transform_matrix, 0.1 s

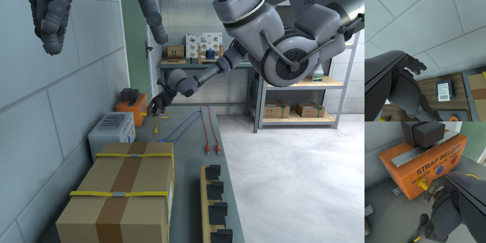R 370 -613 47, 51 28 -81, 14 -96 -25, 10, tips 15 29 108, 22 64 109, 5 44 74, -11 40 66, -27 38 59. L 603 156 474, 0 0 -100, -100 0 0, 96, tips 15 12 123, 26 -105 124, 5 -106 125, -16 -106 122, -40 -102 103. Base. Camera 640 465 498, -34 -85 -40, -93 38 -2
right matrix: 0.851 0.136 0.507 0.370 -0.015 -0.959 0.282 -0.613 0.525 -0.248 -0.814 0.047; gripper: 0.010; thumb: 0.015 0.029 0.108; index: 0.022 0.064 0.109; middle: 0.005 0.044 0.074; ring: -0.011 0.040 0.066; little: -0.027 0.038 0.059
left matrix: 0.000 -1.000 0.000 0.603 -1.000 0.000 -0.001 0.156 0.001 0.000 -1.000 0.474; gripper: 0.096; thumb: 0.015 0.012 0.123; index: 0.026 -0.105 0.124; middle: 0.005 -0.106 0.125; ring: -0.016 -0.106 0.122; little: -0.040 -0.102 0.103
base: 0.000 0.000 0.000

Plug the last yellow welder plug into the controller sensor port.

right matrix: 0.834 0.289 0.471 0.369 0.123 -0.928 0.351 -0.606 0.539 -0.235 -0.809 0.045; middle: 0.005 0.043 0.075; ring: -0.012 0.040 0.065
left matrix: -0.001 -1.000 0.000 0.603 -1.000 0.001 -0.001 0.156 0.001 0.000 -1.000 0.474
